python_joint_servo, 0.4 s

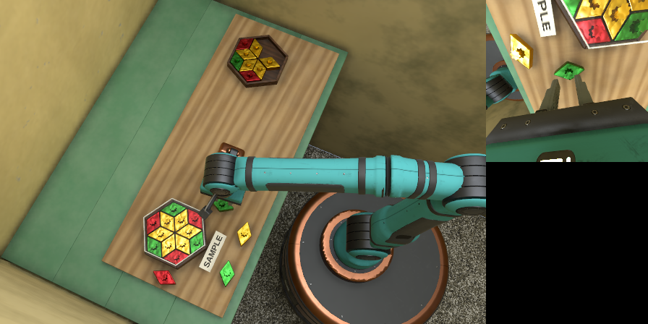R joints -22 -12 115 0 76 102, 497 177 79, 0 0 -100, 98 17 0, 30. Camera 300 489 1403, 14 -31 -94, -89 -46 2
arm.servo_j([-0.385, -0.201, 2.014, -0.001, 1.326, 1.781])
arm.gripper.move(0.030)

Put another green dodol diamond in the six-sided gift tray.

arm.servo_j([-0.385, -0.186, 2.040, -0.001, 1.287, 1.822])
